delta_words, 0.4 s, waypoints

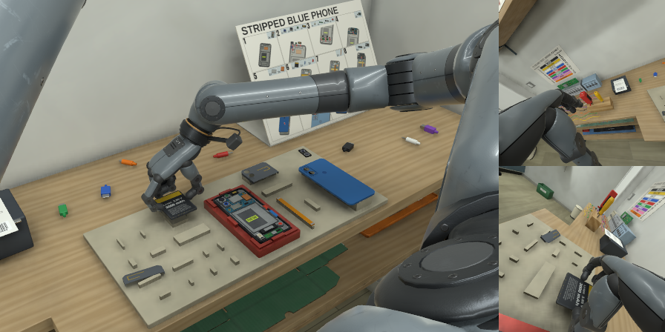R -146 621 818, 0 100 1, -89 1 -45, 31, tips 17 13 110, 27 79 110, 6 44 68, -13 40 60. L -258 216 367, 0 100 0, 90 0 -43, 96, tips 17 13 122, 29 -106 123, 6 -107 125, -18 -107 121. Base. Camera 662, 0 55 84, 100 -1 0

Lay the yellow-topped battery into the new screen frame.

R right 78 up 16 near 14 tipaway 0 close 15t501505500i499495499m500500496r500501497 L right 1 away 1 tipaway 0 B500500500
